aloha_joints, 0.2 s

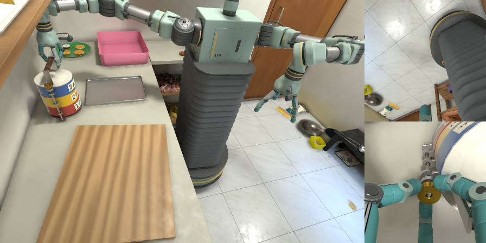R joints 69 120 -79 57 -111 108 116, 8 -811 209, 0 0 -100, 85 -53 0, 21, tips 0 -13 144, 18 9 145, -19 12 146. L joints 102 32 -89 112 -116 114 -48, 438 113 237, 0 0 -100, 0 -100 0, 142, tips 0 82 147, 71 -41 147, -71 -41 147. Torso joints 362. Base. Camera 987 -434 732, -70 20 -69, 18 98 10
[1.774, 0.559, -1.546, 1.949, -2.021, 1.994, -0.830, 1.00, 0.000, 0.082, 0.147, 0.071, -0.041, 0.147, -0.071, -0.041, 0.147, 1.204, 2.088, -1.385, 0.998, -1.943, 1.876, 2.024, 0.15, 0.000, -0.013, 0.144, 0.018, 0.009, 0.145, -0.019, 0.012, 0.146, 0.362, 0.000, 0.000, 0.000]

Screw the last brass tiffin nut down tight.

[1.774, 0.560, -1.545, 1.951, -2.021, 1.994, -0.829, 1.00, 0.000, 0.082, 0.147, 0.071, -0.041, 0.147, -0.071, -0.041, 0.147, 1.202, 2.095, -1.388, 1.005, -1.937, 1.874, 1.981, 0.05, 0.000, -0.011, 0.143, 0.012, 0.006, 0.142, -0.012, 0.008, 0.143, 0.362, 0.000, 0.000, 0.000]
